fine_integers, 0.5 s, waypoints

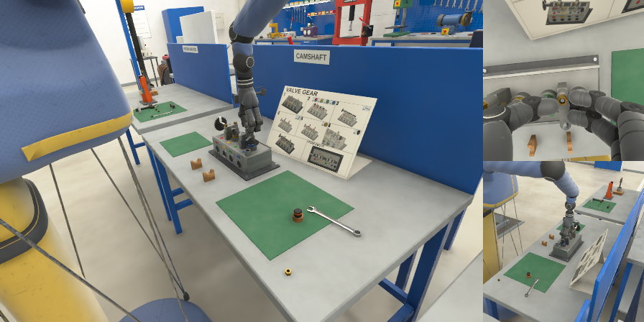R 644 4 149, 0 0 -100, -33 -94 0, 12, tips 0 -18 159, 15 17 160, -15 16 160. Camera -11 -726 539, 56 68 -47, 74 -67 -10
64383,413,14945,30956,-5294,77,1155,0,-1785,15880,1517,1662,16035,-1517,1579,15973

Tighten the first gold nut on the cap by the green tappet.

64549,-274,15073,29794,9839,-18,170,0,-1282,15880,1517,1162,16034,-1517,1079,16073
